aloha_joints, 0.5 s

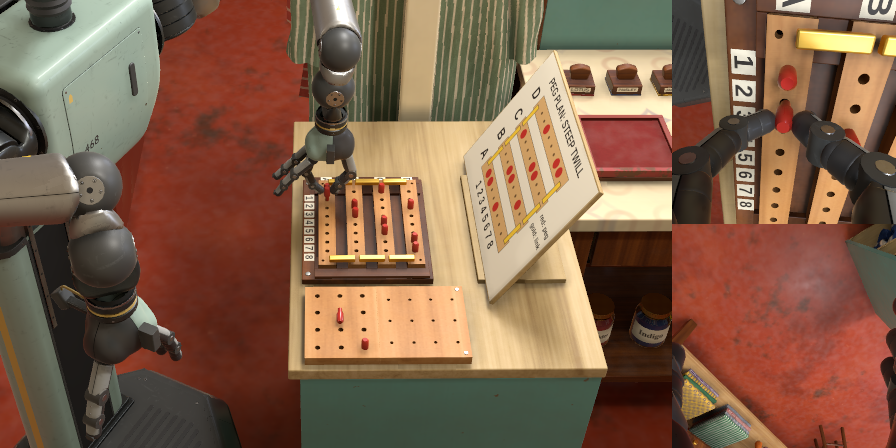R joints 158 59 -144 118 -85 30 45, 421 -382 282, -1 0 -100, 0 100 0, 126, tips 0 -75 145, 23 74 147, 0 74 147, -23 74 147. L joints 108 71 -125 132 -73 -6 -4, 350 332 47, -4 0 -100, 89 46 -4, 9, tips 0 14 145, 23 -97 134, 0 -13 147, -23 -94 136. Torso joints 774. Base. Camera 1007 -999 1300, -32 67 -67, 90 44 1
[1.879, 1.231, -2.181, 2.301, -1.281, -0.097, -0.074, 0.07, 0.000, 0.014, 0.145, 0.023, -0.097, 0.134, 0.000, -0.013, 0.147, -0.023, -0.094, 0.136, 2.759, 1.033, -2.514, 2.068, -1.478, 0.522, 0.789, 1.00, 0.000, -0.075, 0.145, 0.023, 0.074, 0.147, 0.000, 0.074, 0.147, -0.023, 0.074, 0.147, 0.774, 0.000, 0.000, 0.000]

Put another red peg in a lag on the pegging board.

[1.867, 1.221, -2.185, 2.300, -1.274, -0.112, -0.066, 0.00, 0.000, 0.010, 0.144, 0.023, -0.097, 0.134, 0.000, -0.007, 0.145, -0.023, -0.094, 0.136, 2.759, 1.033, -2.514, 2.068, -1.478, 0.522, 0.788, 1.00, 0.000, -0.075, 0.145, 0.023, 0.074, 0.147, 0.000, 0.074, 0.147, -0.023, 0.074, 0.147, 0.774, 0.000, 0.000, 0.000]
